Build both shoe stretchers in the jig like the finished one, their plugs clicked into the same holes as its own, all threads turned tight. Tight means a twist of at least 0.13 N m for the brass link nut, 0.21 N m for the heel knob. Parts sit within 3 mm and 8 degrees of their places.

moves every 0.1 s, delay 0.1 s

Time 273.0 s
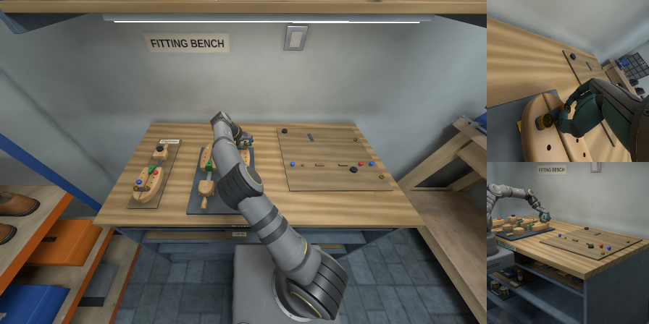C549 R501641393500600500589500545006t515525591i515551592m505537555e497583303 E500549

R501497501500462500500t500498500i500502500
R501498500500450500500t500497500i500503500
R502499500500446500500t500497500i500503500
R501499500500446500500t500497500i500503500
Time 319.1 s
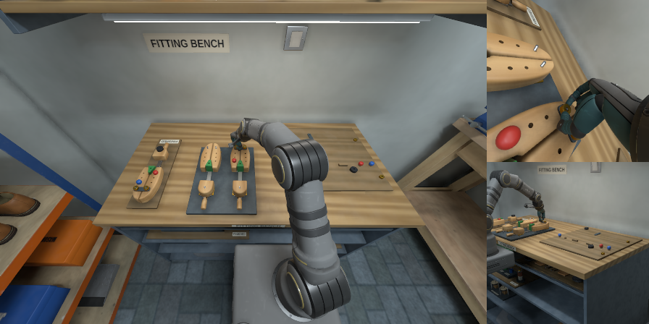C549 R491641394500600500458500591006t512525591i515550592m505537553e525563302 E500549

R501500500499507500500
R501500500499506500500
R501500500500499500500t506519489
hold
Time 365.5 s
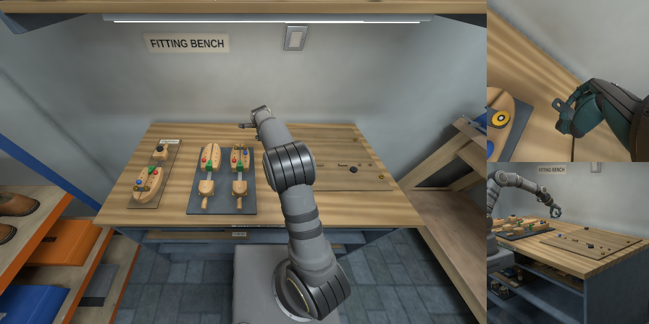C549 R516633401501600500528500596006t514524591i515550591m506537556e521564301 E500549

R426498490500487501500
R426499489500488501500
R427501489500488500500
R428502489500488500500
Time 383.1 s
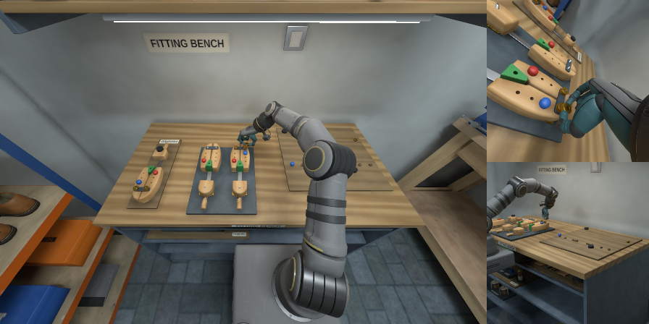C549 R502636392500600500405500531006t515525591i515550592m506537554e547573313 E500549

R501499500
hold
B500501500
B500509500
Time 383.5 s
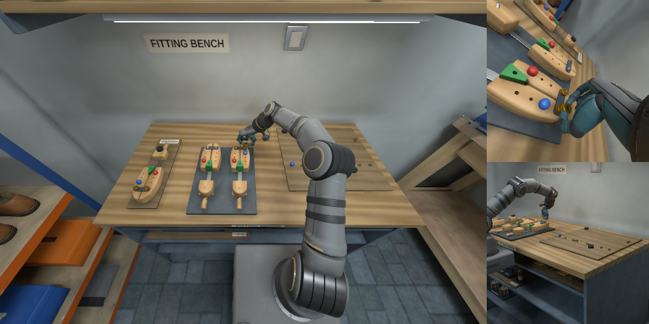C549 R502636392500600501405500530006t515525591i515550592m506537554e547573313 E500549

B500523499
B501538498
Ri501494497m500501499 B501550497
B502556497
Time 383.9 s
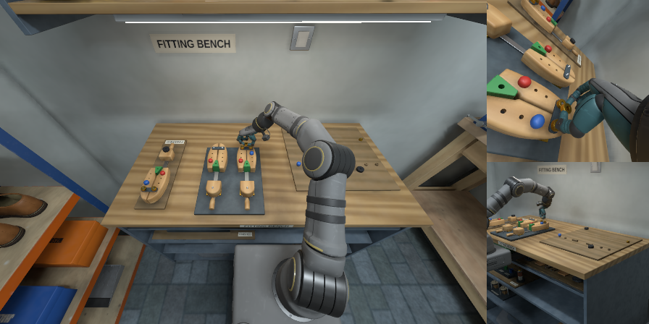C549 R502636392500600501405500530006t515525591i515550592m506537554e549573313 E500549

B501557497
B501551498
B501541498
B501526499
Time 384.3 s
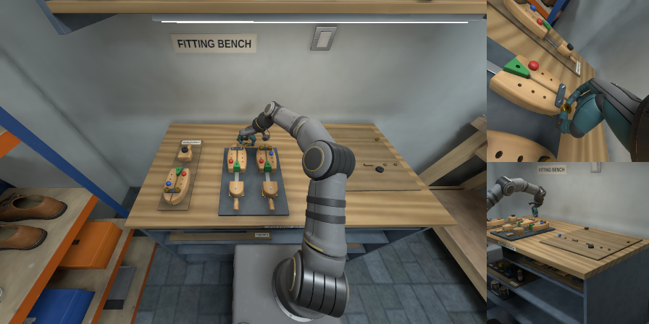C549 R502636392500600501405500530007t515525591i515550592m506538553e550573313 E500549

hold
hold
hold
hold
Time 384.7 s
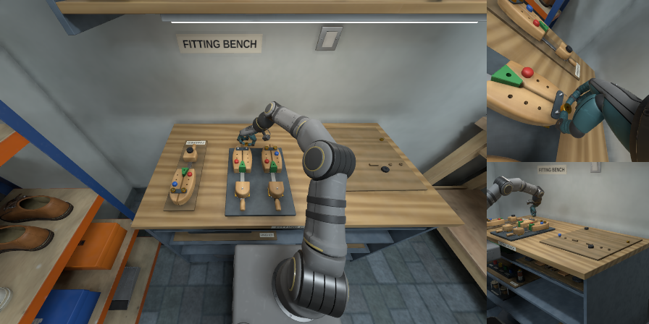C549 R502636392500600501405500530007t515525591i515550592m506538553e547573313 E500549

hold
hold
hold
R501504500
R500509500499500500500
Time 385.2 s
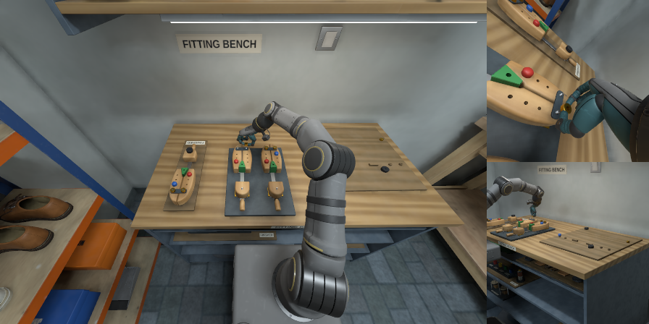C549 R502636392500600501405500530007t515525591i515550592m506538553e547573313 E500549

R500510500
R500507500
R501503500
R501502500
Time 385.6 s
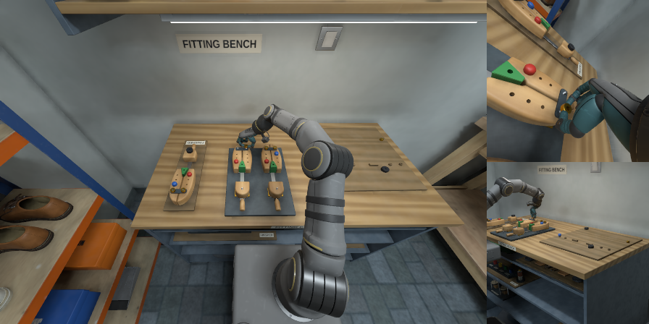C549 R502639392500600500405500530007t515525591i515550592m506538553e547575314 E500549

R501503500
R501504500
hold
hold
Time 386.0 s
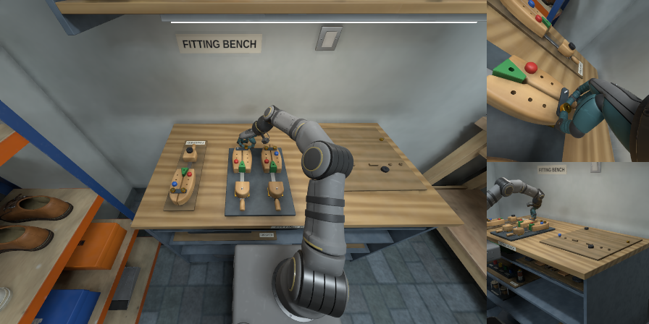C549 R502641392500600500405500530006t515525591i515550592m506538553e547575314 E500549

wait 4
R501500500
hold
hold
R502500500500512500500
R502500500500525500500t500505498
R502500500500541500500t501505498i501494497
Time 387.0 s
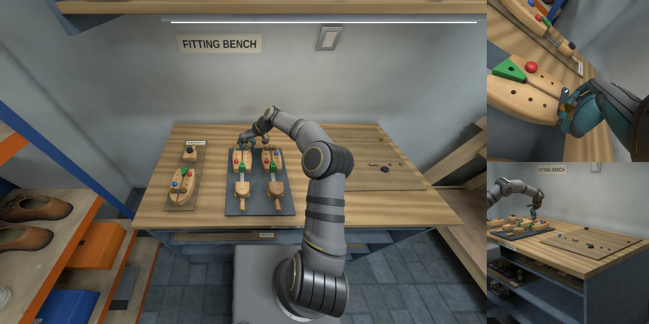C549 R502641392500600500406500533007t515525591i515550592m506538553e547574313 E500549

R502500500500551500500
R502501500500558500500
R502501499500559500500
R502501499500557500500
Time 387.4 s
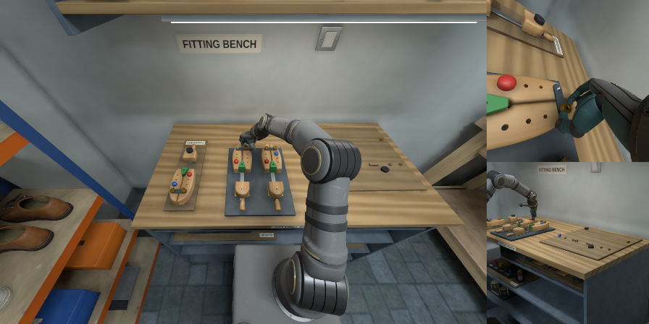C549 R503641393500600500440501580007t515525591i515550591m506538553e540563304 E500549

R501499500500556500500
R501499500500557500500
R501498500501559499500
R501498500501561498500
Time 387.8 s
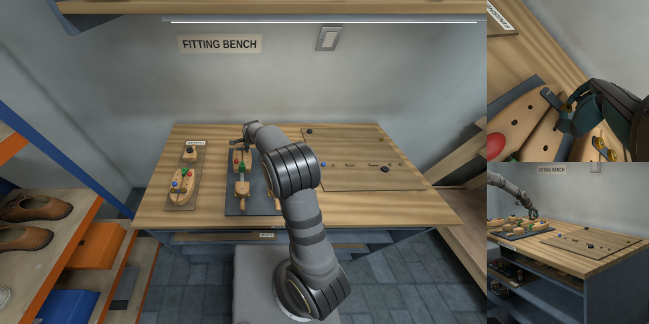C549 R503641392499600498507502600006t515525590i515549591m506538553e517561297 E500549

R500498500501562498500
R500498500501562498500
R500498500501560498500
R500499500500545499500
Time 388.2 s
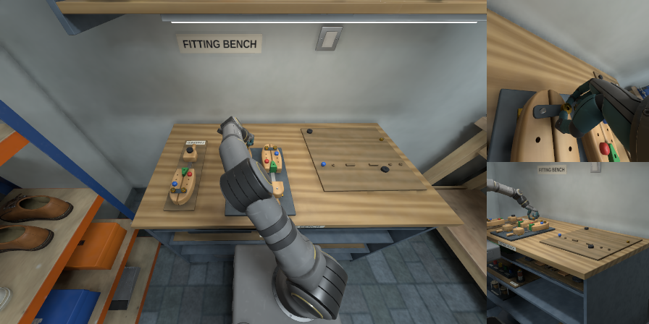C549 R504641392499600500575501567007t515525591i515549592m506538553e500574298 E500549

R500499500500525499500
hold
hold
hold
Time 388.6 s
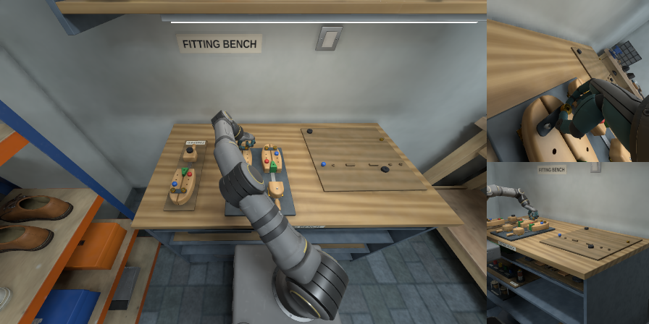C549 R503641392500600501595500532007t515524591i515549592m506538553e498585305 E500549

R500498500499498501500t501503499i501496498
R499496500500494501500t500501500i500499500
R499496501500476500500t500499500i500501500
R500496501500456500500t500498500i500501500
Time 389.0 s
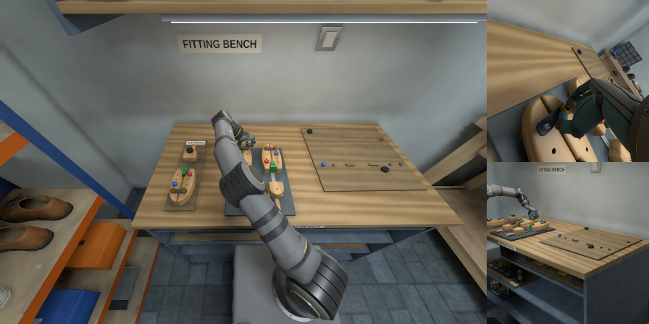C549 R503641392500600500594500534007t515524591i515550592m506538553e498584304 E500549

R501497500499442500500t500497499i500502499
R502498499500438500500i500502499
R501500500500438500500t500498500i500503500
R501501501500438501500t499500500i499504500m500499504
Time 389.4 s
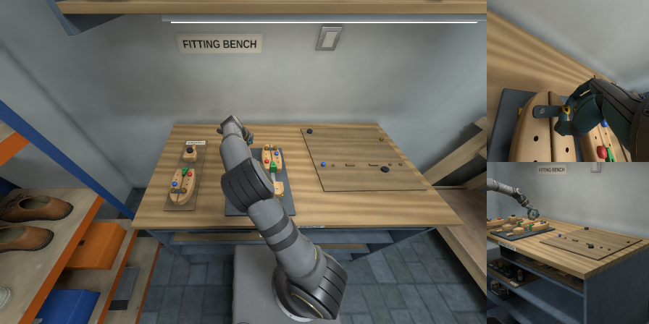C549 R503640392500600499556501583011t515521591i515552592m506538553e503569295 E500549

R500500502500441501500t500501500m500498506
R501498502501443501500m500498506
R500497502501443501500m499500505
R500497502500441501500m499500504
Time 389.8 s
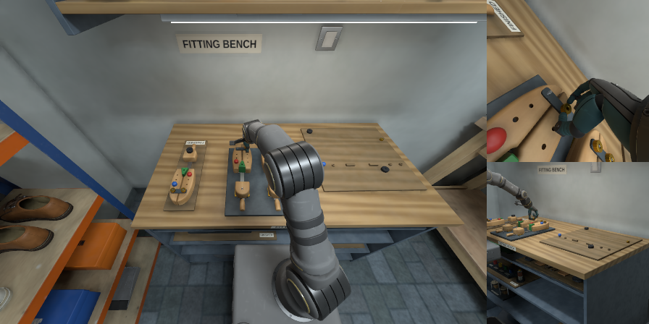C549 R503641392501600499484501599012t514522591i514556592m506536558e524560298 E500549

R500496502500439502500
R500497502500438502500
R502499502500448503500
R502503501499463502500
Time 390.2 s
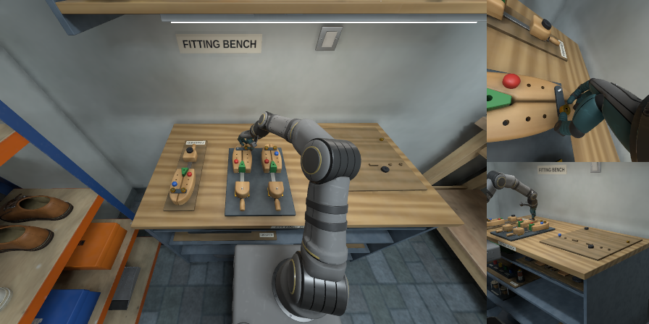C549 R502640392502600500421501561012t515522591i514556592m505536562e544566307 E500549

R502504500499480502500
hold
hold
hold
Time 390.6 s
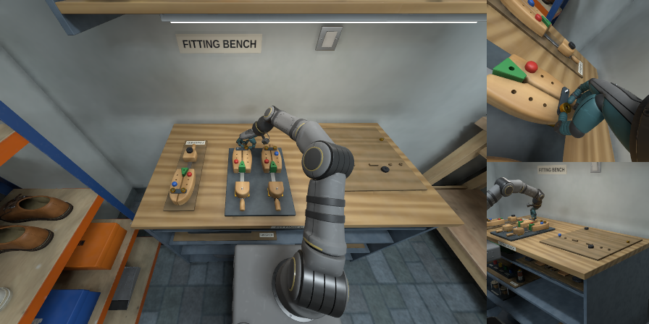C549 R502641392500600500405500530012t515522591i514556592m505536562e547575314 E500549

R500499500t500501500i500499500
R499499500t500505500i501495500
R499499499500501500500
R500500499500502500500i501495500
R500499500500503500500t500498500i500495500
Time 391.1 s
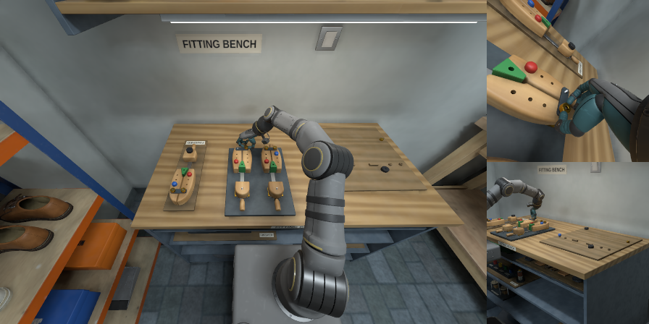C549 R502641392500600500405500531008t514524591i515553592m505536562e547575314 E500549

R500499501500508500500i500497500
R500500500500526499500t500501498i500498498
R501500500500546499500t501506497i501497497m500500498
R501500499500560499500t501508497i501495497m501500497
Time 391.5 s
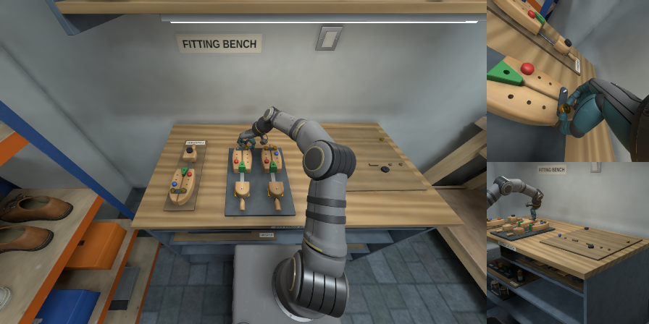C549 R502641392500600500410500543008t514523591i515550592m505536562e547572311 E500549

R502500499500564500500
R501500499500561500500i501494498m500500497
R501500499501557500500m500500497
R501500499501557500500
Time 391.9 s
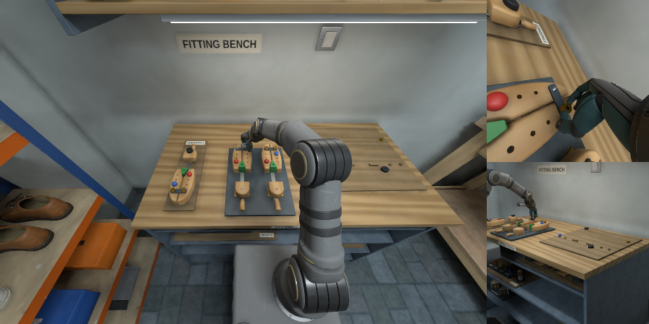C549 R503641392500600498464502593005t514525590i515551591m506536559e532561301 E500549

R501498500501561499500t501506498i501493497m500500497e426520482
R501498500501564499500
R500497500501565498500
R500497500501565498500m500501498
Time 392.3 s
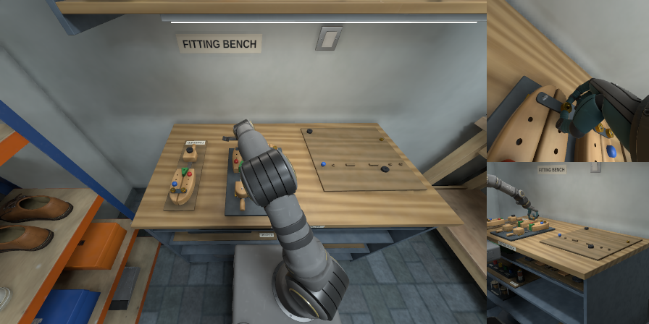C549 R503641392499600498537502593005t514526590i515550592m505536555e507565295 E500549

R500497501501565498500
R499498500500551498500
R500499500500529499500
hold
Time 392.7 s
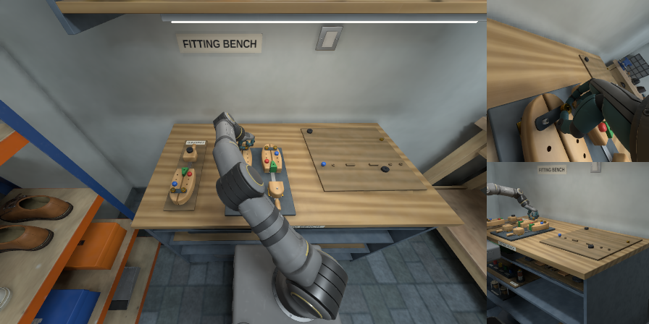C549 R503641392500600500592500540006t514525590i515550593m505537553e498583303 E500549

hold
hold
R500498500500499500500t501504498i501495497
R500497500500494500500t500501499i500498499
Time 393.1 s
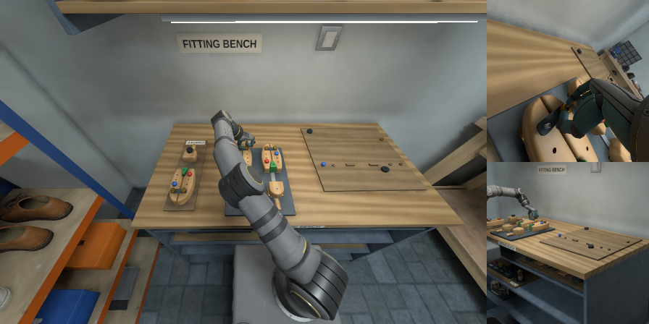C549 R503641392500600500595500532006t514525590i515550592m505537553e498585305 E500549

R500496501500476500500t500499500i500501500
R501496501500456500500t500498500i500501500
R501497500500443500500t500497500i500502500
R501499499500438500500t500497500i500502500
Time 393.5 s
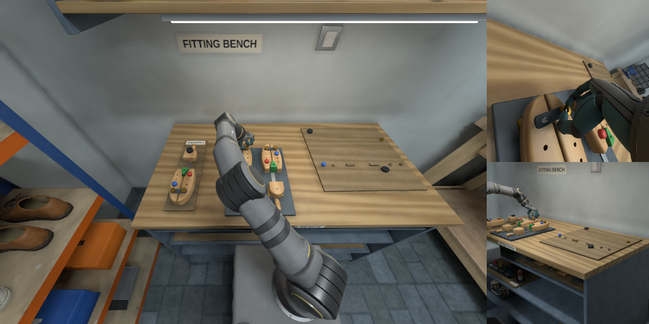C549 R503640392500600500578500563008t514524590i515552593m505537553e498578299 E500549

R501501500499438500500t499496500i499504500
R501501501500438501500t500499500i500504499m500499503
R501500502500441501500t500501500m500500505
R500498502501443501500t501502500i500501499m500500505
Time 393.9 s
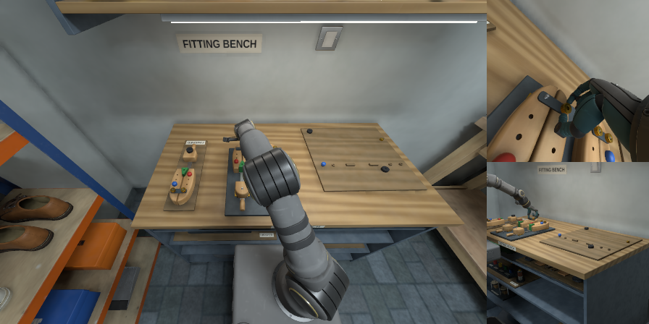C549 R503641392500600499511501599013t513521590i515556592m505536555e511563295 E500549

R500497502501443500500m500500505
R500497502500441501500m500500504
R500496502500439502500m500500503
R500497502499438503500m500500502
